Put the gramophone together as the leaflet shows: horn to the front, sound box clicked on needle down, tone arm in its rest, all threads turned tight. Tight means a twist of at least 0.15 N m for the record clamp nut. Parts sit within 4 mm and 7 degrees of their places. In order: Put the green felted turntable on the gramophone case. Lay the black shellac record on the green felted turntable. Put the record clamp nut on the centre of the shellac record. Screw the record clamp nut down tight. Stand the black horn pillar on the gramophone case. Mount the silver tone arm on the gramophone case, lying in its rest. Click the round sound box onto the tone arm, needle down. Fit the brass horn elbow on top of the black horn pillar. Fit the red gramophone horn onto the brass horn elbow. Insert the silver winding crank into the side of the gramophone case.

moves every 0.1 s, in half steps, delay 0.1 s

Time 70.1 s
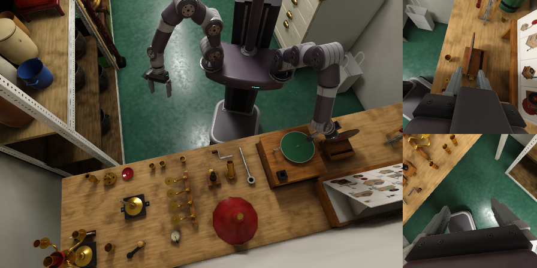C567 R427770421494590457408512537094e472664457 L647774359564576513521499402037e600675392

hold
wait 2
L513516505
L527532509501500503500
L536542509
L535540508499500502500
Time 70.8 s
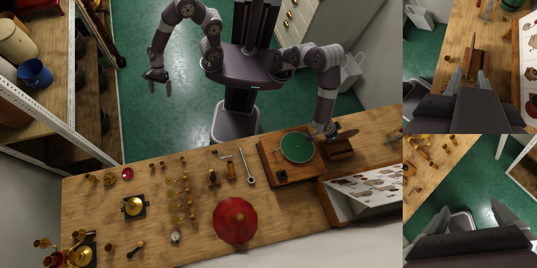C567 R427770421494590457408512537094e472664457 L650778360563577513521499402037e604678389

L528534507
L519522506
L510512506
hold
hold
